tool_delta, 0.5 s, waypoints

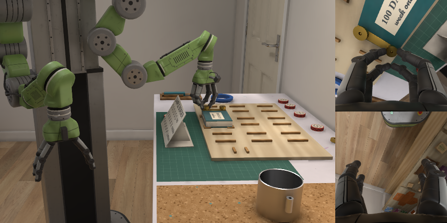R -286 460 907, 0 100 0, 88 0 47, 126, tips 18 -74 147, 18 74 147, -18 74 147, -18 -74 147. L 147 430 1420, -1 100 0, -85 0 -53, 18, tips 18 18 146, 18 -17 146, -18 -7 143, -18 7 143. Base. Camera 490, 0 31 95, 100 0 0

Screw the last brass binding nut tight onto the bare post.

R500500500500500500500 L508485500501500607485t500488496i500514495m500505499r500495499 B500500500
